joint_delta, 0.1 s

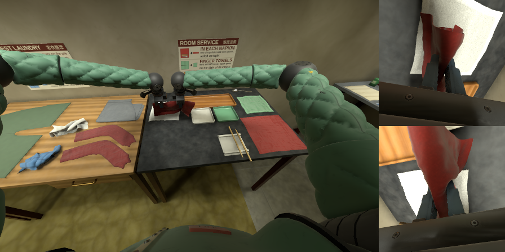R joints 89 30 -99 101 70 -75 -15, 831 -34 920, 31 0 -95, -95 1 -31, 16. L joints 102 32 -116 102 77 -62 -17, 838 90 921, 32 0 -95, 95 -2 32, 12. Torso joints 671. Base. Head -7 46. Camera 146 -10 1431, 68 -8 -72, -12 -99 0

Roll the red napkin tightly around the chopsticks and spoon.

R500500500500500500500498 L500500500500500500500498 B500490499 E500500
